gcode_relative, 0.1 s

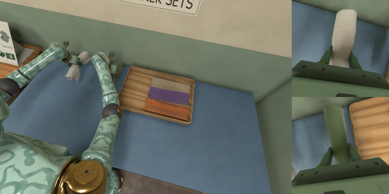R 687 -52 125, 41 -1 -91, -1 -100 1, 48. L 700 200 125, 44 -1 -90, 0 -100 1, 47. Base. Camera 102 -381 874, 53 8 -85, 23 -97 5

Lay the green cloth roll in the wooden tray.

T1 G91 G1 X0.0 Y0.0 Z0.0 A0.0 B0.0 C0.0 S42.4
T2 G91 G1 X0.0 Y0.0 Z0.0 A0.0 B0.0 C0.0 S41.9
M100 (base) 0.3 -4.5 -0.1
